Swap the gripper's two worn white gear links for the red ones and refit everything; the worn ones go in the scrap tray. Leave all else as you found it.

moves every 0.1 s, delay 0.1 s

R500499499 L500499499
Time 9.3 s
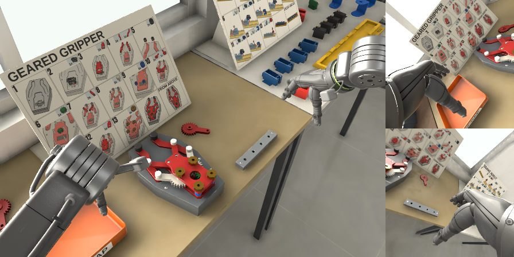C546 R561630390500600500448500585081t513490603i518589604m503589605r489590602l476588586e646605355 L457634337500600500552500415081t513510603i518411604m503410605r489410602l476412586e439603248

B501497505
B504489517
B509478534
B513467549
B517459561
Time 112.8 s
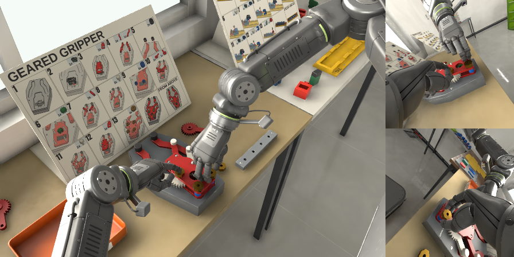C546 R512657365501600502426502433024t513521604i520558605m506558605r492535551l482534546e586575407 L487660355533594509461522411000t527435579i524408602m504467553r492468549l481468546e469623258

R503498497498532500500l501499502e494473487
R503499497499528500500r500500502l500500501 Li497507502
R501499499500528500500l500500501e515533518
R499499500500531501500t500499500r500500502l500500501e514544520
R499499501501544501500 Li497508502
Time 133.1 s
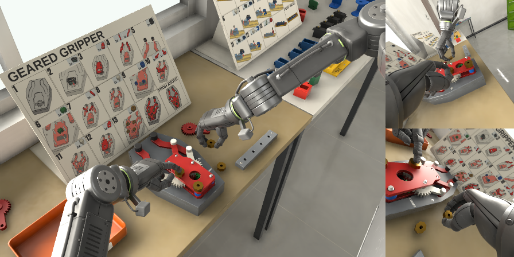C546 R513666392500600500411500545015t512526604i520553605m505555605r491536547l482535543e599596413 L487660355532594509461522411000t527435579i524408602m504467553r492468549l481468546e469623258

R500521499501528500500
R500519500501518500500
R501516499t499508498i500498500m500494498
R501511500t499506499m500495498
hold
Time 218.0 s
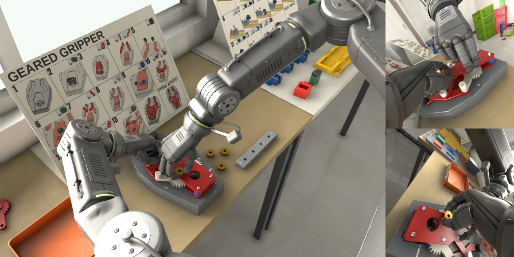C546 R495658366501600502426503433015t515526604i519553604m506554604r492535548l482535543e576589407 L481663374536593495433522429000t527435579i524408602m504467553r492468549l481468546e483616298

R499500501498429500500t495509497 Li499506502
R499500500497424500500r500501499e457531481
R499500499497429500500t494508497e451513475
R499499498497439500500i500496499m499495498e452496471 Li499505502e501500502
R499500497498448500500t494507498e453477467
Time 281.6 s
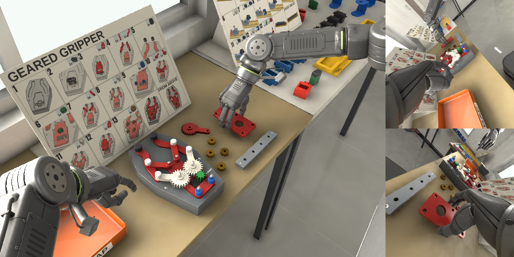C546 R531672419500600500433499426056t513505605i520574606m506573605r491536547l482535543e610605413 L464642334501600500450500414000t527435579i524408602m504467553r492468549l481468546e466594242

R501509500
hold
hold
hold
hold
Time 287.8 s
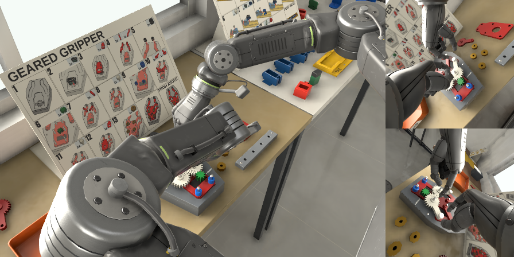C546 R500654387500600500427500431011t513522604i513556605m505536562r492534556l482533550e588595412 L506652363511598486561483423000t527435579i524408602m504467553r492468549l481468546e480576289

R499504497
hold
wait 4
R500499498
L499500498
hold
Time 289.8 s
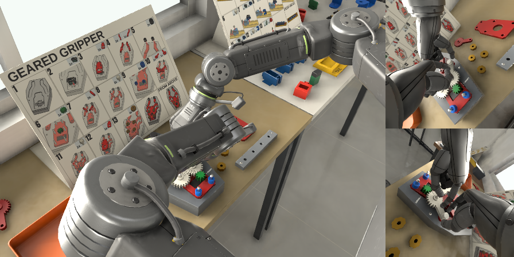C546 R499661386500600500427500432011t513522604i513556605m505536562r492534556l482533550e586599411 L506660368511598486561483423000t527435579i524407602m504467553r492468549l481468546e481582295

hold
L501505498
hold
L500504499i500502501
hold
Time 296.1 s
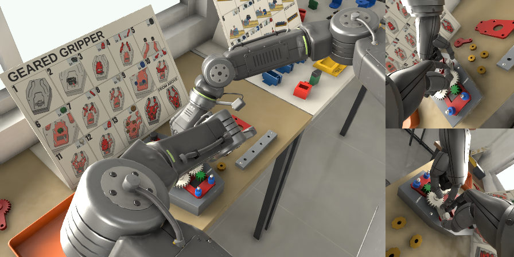C546 R499661386500600500427500432012t512522604i513556605m505537562r491534555l482533550e586598411 L506660369510599488561485422000t527435579i524408602m504467553r492468549l481468546e482582295

hold
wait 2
Rt500505500i500495500
hold
Ri500495500
Rt500504500i500495500
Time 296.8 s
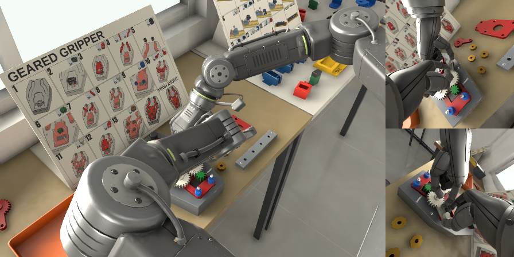C546 R499662386500600500427500432006t512526604i513552606m505537562r491534555l482533550e586598411 L506660369510599488561485422000t527435579i524408602m504467553r492468549l481468546e482582295

Rt501506499i501493498
R500500500t502518493i503482492m500500498r500500498l500500498
Rt504529486i506472484m500500497
Rt504530484i506471483r500500497 Li498504502
Rt503531484i506470483m500500497l501500498
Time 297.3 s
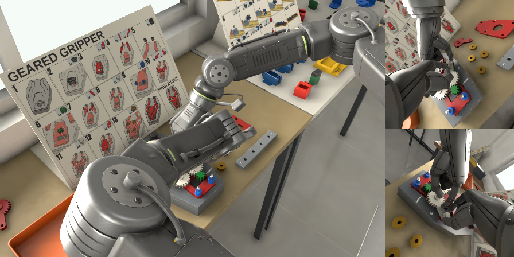C546 R499662386500600500427500432002t513529604i513549605m505537559r491534553l482533548e586598411 L506660369510599488561485422000t527435579i524408602m504467553r492468549l481468546e482582295

Rt503530485r500500498
Rm500500497r500500498l501500498
Rt502523490i504476489r500500498l500500498 Li499503501
Rt501515495i502485494m500500497r500500498
Rr500501498l500500498
Rt501514495i502486494m500500498r500501498
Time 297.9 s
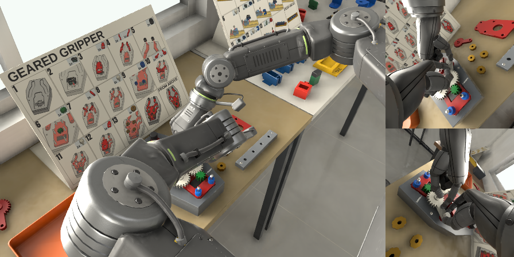C546 R499662386500600500427500432003t513528604i513550605m505537554r492534549l482533544e586598411 L506660369510599488561485422000t527435579i524407602m504467553r492468549l481468546e482582295

Rt502518493i503483493m500501498r500501498l500501499
Rt502515495i503486495l500501499
Rt501514495r500501499
Rl500501499
R500498499i501485494r500501499
R501496499
R500494499
R500493499t502516494i503484493 Li500503501
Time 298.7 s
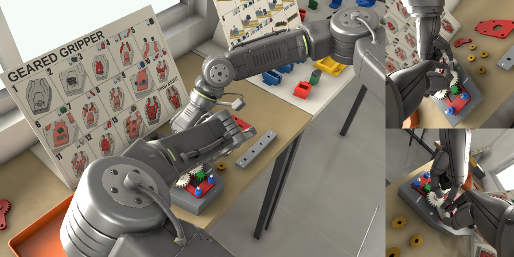C546 R500661386500600500427500432003t513528604i513550605m505538553r492536547l482535543e586598411 L506660369510599488561485422000t527435579i524408602m504467553r492468549l481468546e482582295

R500493499t502519493i503481492
Rt502522491i504478490
Rt503525489i501475487 Li499503501
Rt506527487i498476486
Rt509530484i503473483 Li499504501
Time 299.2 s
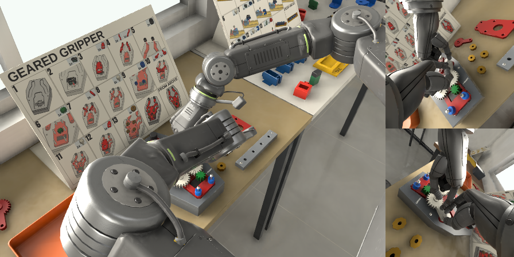C546 R500660386500600500427500432000t512531603i515546604m505538553r492536547l482535543e586598411 L506660369510599488561485422000t527435579i524406602m504467553r492468549l481468546e482582295

Ri504474484 L500504498i499505501
Rt502525487i505473484
Rt498518490 Li499506502
Rt498515492i505477487m500500501r500500501l500500501 Li499506502
Rt496502499i502490495m500500503r500500503l501498502
Rt494487503i499506500m500498506r500498507l501499504
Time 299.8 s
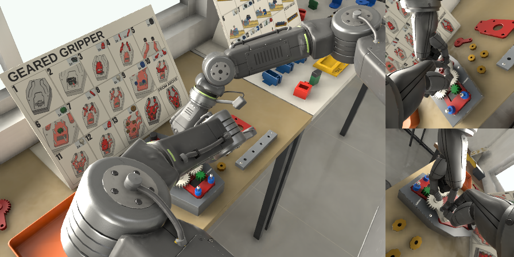C546 R500659385500600500427500432000t519540600i514545604m505538555r492535549l482534544e586598411 L506660368510599488561485422000t527435579i525406601m504467553r492468549l481468546e482582295

Rt494482504i499512501m500499508r500499505l500499506
Rt493482504 Li498507502
Rt492481504i499507501r500500502
Rt492486502 Li498506502
Rt498496500m500500501 Li499507503
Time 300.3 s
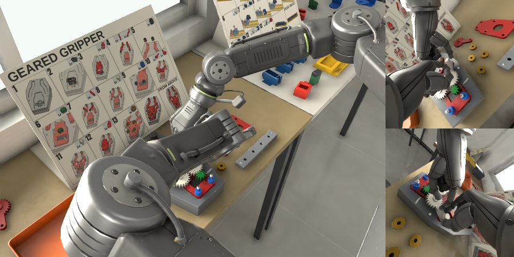C546 R500660386500600500427500432015t512519605i513556605m505537562r492534554l482533549e586598411 L506660369510599488561485422000t527435579i524407601m504467553r492468549l481468546e482582295

Rt501502500r500500501l501500501 Li499504502
Rt502504500 Li499505503
Li499507503
hold
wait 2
R499501500t500506500i500496501
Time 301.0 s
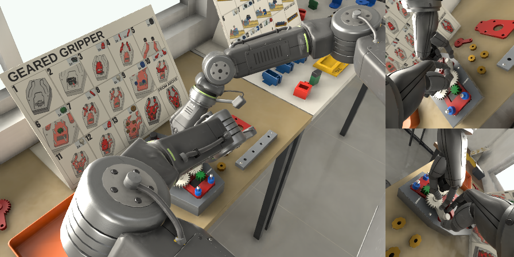C546 R500660386500600500427500432013t512522605i513557605m506537563r492534555l482533550e586598411 L506660369510599488561485422000t527435579i524407602m504467553r492468549l481468546e482582295

R499502501 Li499507502
Rt500506500i500494500
Rt500502499i500496499
Rt500506498i501493498m500500499r500500499l500500499 Li498508503
Rt501510497i502490497m500500497r500500497l500500498
hold
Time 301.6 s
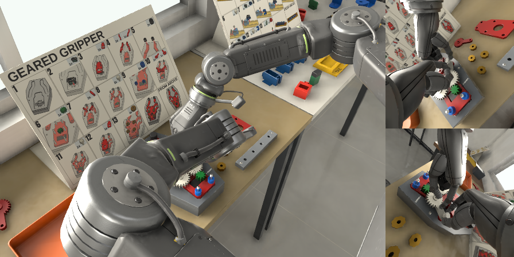C546 R499660387500600500427500432004t513527604i513551605m506537561r492534554l482533549e586598411 L506660369510599488561485422000t527435579i524407602m504467553r492468549l481468546e482582295

Rt501510497m500500497l501500498
Ri501490497m500500497r500500498l501500498 Li499507502
Rt500510497r500500498
Rm500500497r500500498l500500498
Rt501511497i502489496r500500498l500500498 Li499508502
Rm500500498r500500498
Rm500500498r500500498l500500498
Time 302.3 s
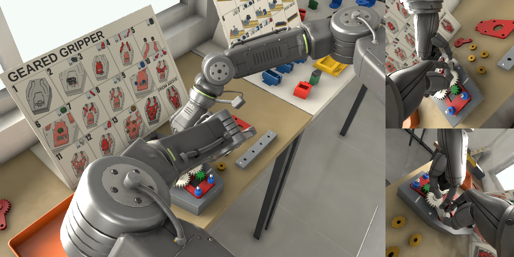C546 R499660387500600500427500432003t513528604i514550605m506537555r492534549l482533545e586598411 L506660369510599488561485422000t527435579i524408602m504467553r492468549l481468546e482582295

R500499499t500512496m500500498
R500498499m500500498r499501499l500501499
R500496499i501488496m500501498l500501499
R500495499i502488496r500501499
R500492499t501513495i502487495r500501499l500501499 Li498508503
R501489498t501513496r500501499
R501487498
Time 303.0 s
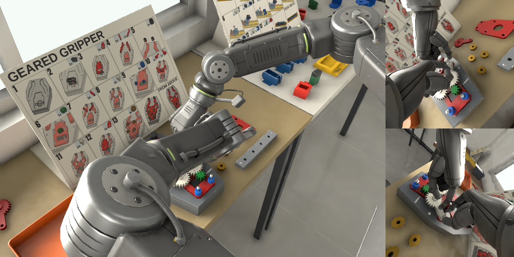C546 R499659387500600500427500432003t513528604i513550605m506538552r492535547l482535543e586597411 L506660369510599488561485422000t527435579i524407602m504467553r492468549l481468546e482582295

R500486498
R500488499
hold
hold
hold
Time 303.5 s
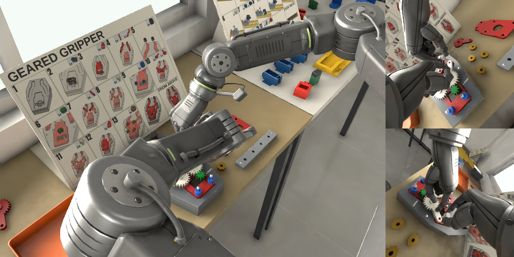C546 R500654387500600500427500432004t513528604i513550605m506538552r492536547l482535543e587596411 L506660369510599488561485422000t527435579i524407602m504467553r492468549l481468546e482582295

hold
R505495499
R512492499 L500503497
R525491499 L501498497
R536494499 L501492497
R544499499 L500485496i499508502
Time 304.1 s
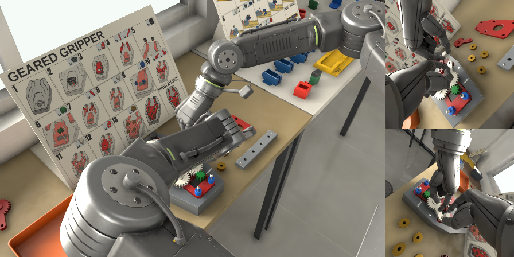C546 R507652387500600500427500432004t513528604i513550605m506538552r492536547l482535543e593595413 L506659368510599487561484422000t527435579i523414604m504467553r492468549l481468546e482582295

R548504499500500500500 L498479494i500503501
R550511499e546504500 L491479484i501495498
R551518499 L483483472i501493498e487486472
R551523499 L475490460i501494498e481488461
R549525499 L471493454e480489455
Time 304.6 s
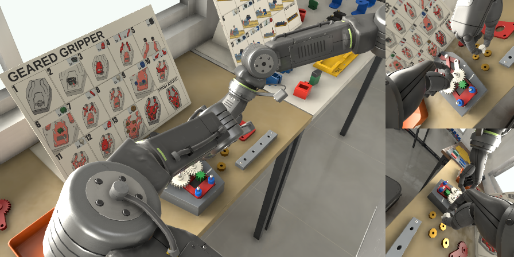C546 R525657387499600500427500432004t513528604i513550605m506538552r492536547l482535543e613596413 L502653362511599487561483422000t527435579i524409602m504467553r492468549l481468546e478577286

R537526498 L474497457
R523524499 L480498465
R510516499 L488499478
L494500488
R501503499
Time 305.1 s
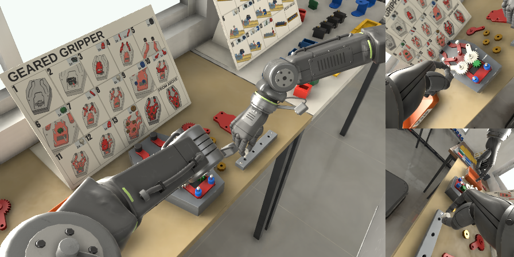C546 R535665387500600500427500432004t513528604i513550605m506538552r492536547l482535543e621600412 L494652349511599487561483422000t527435579i524408602m504467553r492468549l481468546e473575273

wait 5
R500499498
hold
hold
hold
R502501498506500505500
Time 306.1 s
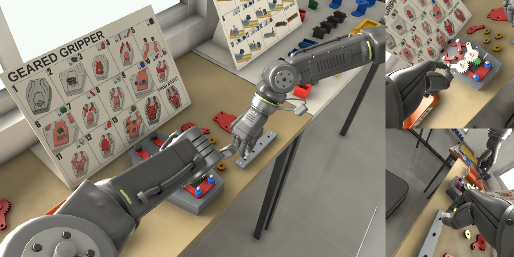C546 R535665387500600500427500432004t513528604i513550605m506538552r492536547l482535543e621600412 L494652349511598486561483423000t527435579i524408602m504467553r492468549l481468546e473575273

R503503497512500510500
R504505497513500511500t502514496r500501500
R503505497510499509500
R501504498505493505500
R500504499502486503500
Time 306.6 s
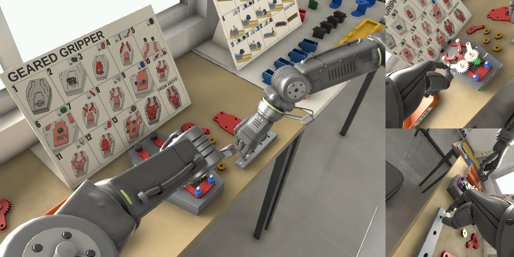C546 R536667387489599513428501431003t513528605i513550605m506538552r492536547l482535543e625601410 L494652349511598486561483423000t527435579i524408602m504467553r492468549l481468546e473575273

R500503499501481501500
R501502499500481501500
R501502498500492500500
R500502498500505500500
R500502498500515500500
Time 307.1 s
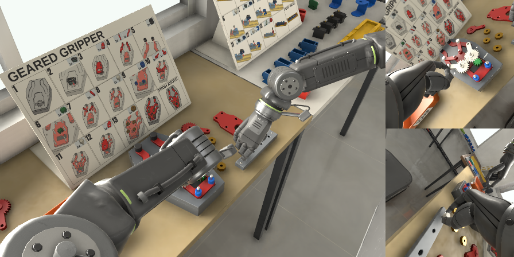C546 R536669387486598511440500420003t513528605i513550605m506538552r492536547l482535543e623601411 L494652349511598486561483423000t527435579i524408602m504467553r492468549l481468546e473575273

R500502498500519500500
R500501499500515500500
hold
hold
hold
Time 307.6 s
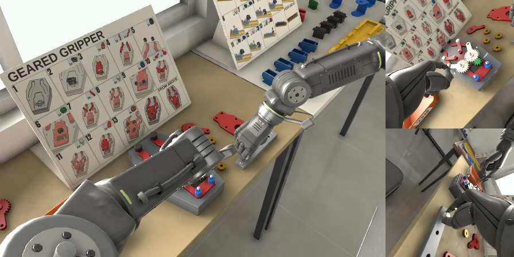C546 R536669387488598513427500432003t513528605i513550605m506538552r492536547l482535543e625602410 L494652349511598486561483423000t527435579i524408602m504467553r492468549l481468546e473575273

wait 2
R500500498
R500501498
R500502498
hold
R500501499
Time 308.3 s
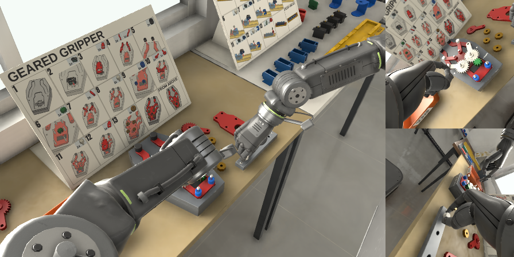C546 R536670387488598513427500432003t513528605i513550605m506538552r492536547l482535543e625602410 L494652349511598486561483423000t527435579i524408602m504467553r492468549l481468546e473575273

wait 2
Rt501507498i501494498
Rt500499500i500499500
Ri500501500
Rt500499500i500501500
Rt500498500i500502500 L500499499
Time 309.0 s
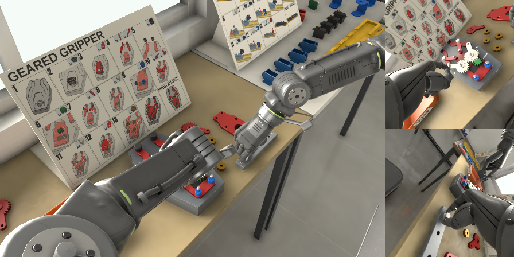C546 R536670387488598513427500432006t513526605i513551605m506538552r492536547l482535543e625602410 L494652349511598486561483423000t527435579i524408602m504467553r492468549l481468546e473575273

Rt500497500i500503500
Rt500496500i500505500m500499504r500498502l500499503
Ri500503500m500500504r500499502
Rm500498506r500498505l500498505
Rr500500504
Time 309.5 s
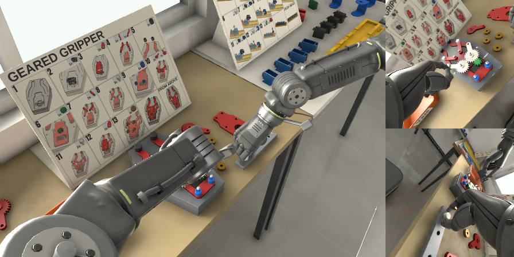C546 R536670387488598513427500432012t513522605i513556605m506537556r492535549l482534545e625602410 L494652349511598486561483423000t527435579i524408602m504467553r492468549l481468546e473575273

R500496499m500499503r500499503l500500502
R500491499m500500502r500500502l501500501
R495483498l501500501
R487477496499500499500m499500502r500500502
R474472494498500498500l500500501
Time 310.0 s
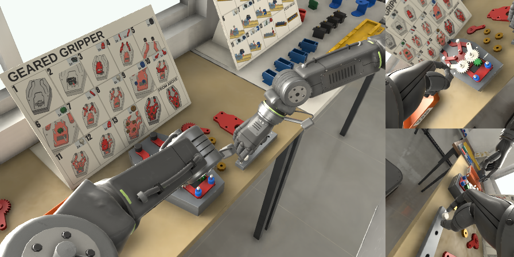C546 R535667387488598513427500432012t513522605i513556605m506536560r492534554l482533549e625601411 L494652349511598486561483423000t527435579i524408602m504467553r492468549l481468546e473575273

R459469491497500497500l500500501e456484509
R449470489497500497500m500501501r500500501
R445471488497500497500
R448476488497500497500
R452481489497500498500
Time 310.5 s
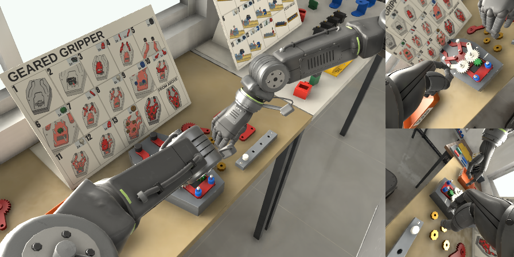C546 R518656384493599509427501431012t513522605i513556605m505536562r492534555l482533550e605595413 L494652349511598486561483423000t527435579i524408602m504467553r492468549l481468546e473575273

R455488490497500498500
R454494490497500499500
R452498488497500498500e447499491
R450500485497500498500e447499488
R451501478497500498500
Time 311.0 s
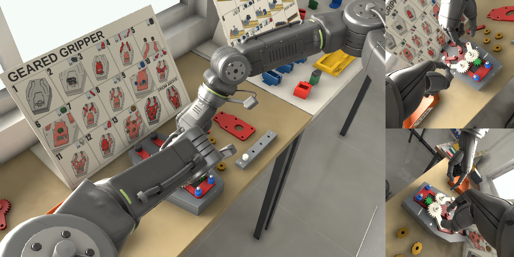C546 R499652379496600504427501431012t513522605i513556605m505537562r492534555l482533550e584594411 L494652349511598486561483423000t527435579i524408602m504467553r492468549l481468546e473575273

R454502468497501498500
R463504466497501498500
R475507471
R486508481499500500500
hold
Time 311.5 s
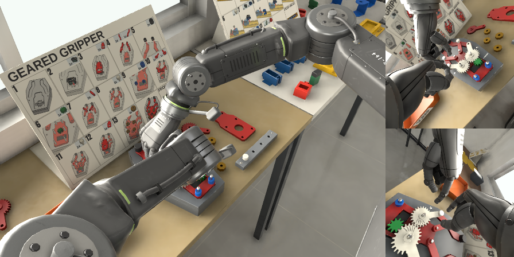C546 R483654368500600501427501432012t513522605i513556605m505537562r492534555l482533550e568595405 L494652349511598486561483423000t527435579i524408602m504467553r492468549l481468546e473575273

hold
hold
hold
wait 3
R502499500
hold
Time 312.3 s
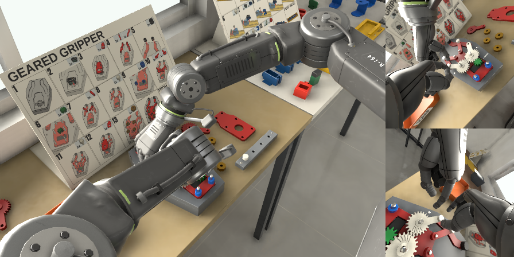C546 R482655367500600500427500431012t513522605i513556605m505537562r492534555l482533550e568596404 L494652349511598486561483423000t527435579i524408602m504467553r492468549l481468546e473575273

hold
hold
hold
R500505499 L500504505
R500509499500500499500 L500509511
R500514499 L500515515
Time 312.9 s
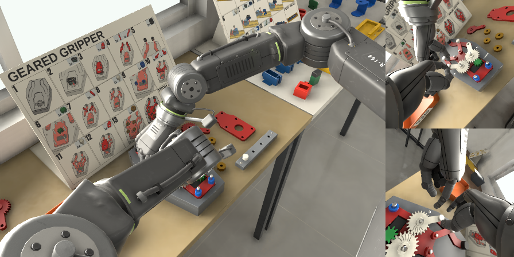C546 R482657367500600500427500431012t513522605i513556605m505537562r492534555l482533550e568596404 L494654351511598486561482423000t527435579i524408602m504467553r492468549l481468546e473576274

R500514499 L500518515
R500513499e496505498 L500517510
R501511498 L500515505
R501507499 L500512501
L501510500
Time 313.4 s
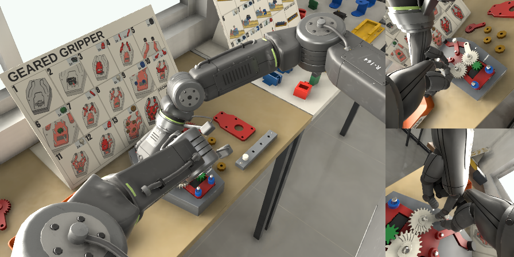C546 R482661367501600500427501431012t513522605i513556605m505537562r492534555l482533550e567598404 L494660354511598486561482423000t527435579i524408602m504467553r492468549l481468546e473581279

hold
R500500499 L501505499
hold
hold
hold
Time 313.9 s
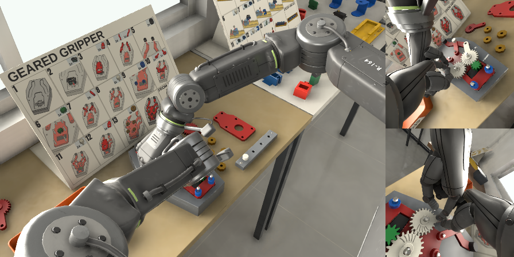C546 R482662366500600500427501431012t513522605i513556605m505537562r492534555l482533550e566599404 L494660354510599488561485422000t527435579i524408602m504467553r492468549l481468546e473581279

Rt500504500i500497500
R499500501t500506500i500495500
Rt500502500i500495500 Li501501500
Ri500494500
Rt501509498i501493498
Rt502519494i503485494m500500498r500500498l500500498 Li501502501
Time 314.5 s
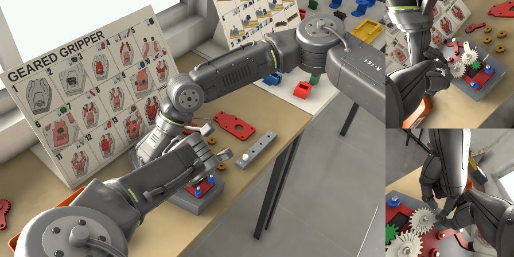C546 R482662367500600500427501431006t512525605i513550606m505537562r492534555l482533550e566599404 L494660354510599488561485422000t527435579i524408601m504467553r492468549l481468546e473581279

Rt503527490i504478489m500500497 Li501501501
Rt502517494i502486494r500500497l501500498
Rt501513496i500489496m500500497l501501498
Ri501489496r500500498
Rt502513496m500500497r500500498l500500498
Rr500500498l500500498
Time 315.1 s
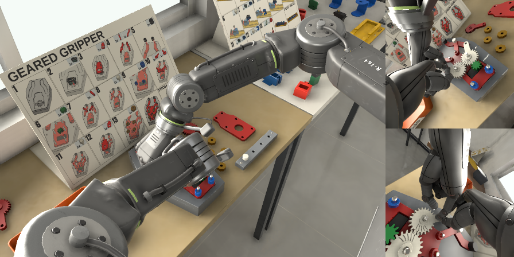C546 R482662367501600500427501431004t512527605i513550605m505537557r492534551l482534546e566599404 L494660354510599488561485422000t527435579i524408602m504467553r492468549l481468546e473581279

Li502501501
Rm500500498r500500498l500500498
hold
Li502500500
Rm500500498r499501499l500501499 Li502501500
hold
Li502500500
hold
Rm500501499r500501499
R500499499
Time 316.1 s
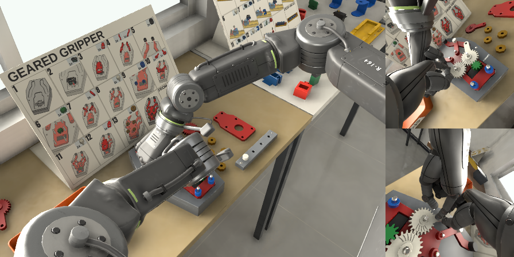C546 R482662367501600500427501431004t512527605i514550605m505538552r491535547l482535543e566599404 L494660354510599488561485422000t527435579i524407602m504467553r492468549l481468546e473581279

R500497499
R500495499
R500493500t502514495i502487495l500501500 Li501501499
R500492500t502517494i502485494
Rt503520493i503482492
Rt503522491i504480490 Li501502500
